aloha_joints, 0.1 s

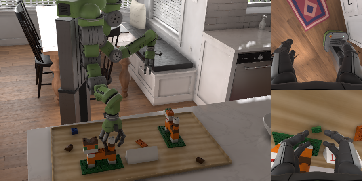R joints 58 -13 59 65 123 144 24, 292 -545 59, 0 -1 -100, 75 66 -1, 40, tips 18 -28 147, 18 28 146, -18 27 146, -18 -27 146. L joints 40 -38 69 83 63 -152 113, 316 396 73, 0 0 -100, 0 -100 0, 126, tips 18 74 147, 18 -74 147, -18 -74 147, -18 74 147. Torso joints 818. Base. Camera 625 -1721 982, -17 87 -46, 98 20 3
[0.703, -0.656, 1.202, 1.449, 1.108, -2.652, 1.976, 1.00, 0.018, 0.074, 0.147, 0.018, -0.074, 0.147, -0.018, -0.074, 0.147, -0.018, 0.074, 0.147, 1.020, -0.234, 1.037, 1.133, 2.148, 2.505, 0.416, 0.31, 0.018, -0.028, 0.147, 0.018, 0.028, 0.146, -0.018, 0.027, 0.146, -0.018, -0.027, 0.146, 0.818, 0.000, 0.000, 0.000]

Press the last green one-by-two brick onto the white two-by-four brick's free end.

[0.702, -0.656, 1.202, 1.449, 1.107, -2.652, 1.976, 1.00, 0.018, 0.074, 0.147, 0.018, -0.074, 0.147, -0.018, -0.074, 0.147, -0.018, 0.074, 0.147, 1.017, -0.232, 1.030, 1.131, 2.159, 2.491, 0.395, 0.31, 0.018, -0.028, 0.147, 0.018, 0.028, 0.146, -0.018, 0.027, 0.146, -0.018, -0.027, 0.146, 0.818, 0.000, 0.000, 0.000]
